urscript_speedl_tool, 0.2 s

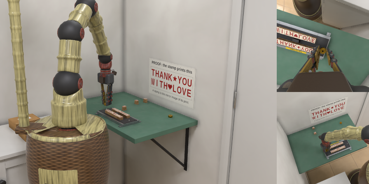R -192 653 2047, 0 100 0, -83 0 55, 24. Camera 723, 0 28 96, 100 -1 0

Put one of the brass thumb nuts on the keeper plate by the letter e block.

speedl(in_tool([0.004, 0.002, 0.043, 0.00, 0.01, -0.03]), a=5)
rq_move(223)
